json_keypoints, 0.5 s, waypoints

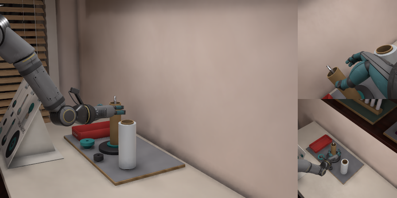R 623 -58 946, 62 77 -17, 78 -63 0, 58, tips 13 4 104, 18 74 105, 3 75 105. Base. Camera 148 -1105 1241, 50 84 -22, 86 -51 1
{"arm": {"points": [549.5, -150.7, 966.1, 593.0, -34.1, 945.6, 653.9, -82.9, 945.5], "thumb": [12.6, 3.9, 104.5], "index": [18.0, 74.4, 105.3], "middle": [3.1, 74.9, 105.4]}, "base": [0.0, 0.0, 0.000]}

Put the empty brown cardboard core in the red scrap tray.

{"arm": {"points": [578.8, -112.5, 957.2, 630.8, -2.7, 936.6, 674.6, -37.7, 936.6], "thumb": [12.6, 16.3, 104.5], "index": [18.0, 61.7, 105.3], "middle": [3.1, 62.3, 105.4]}}
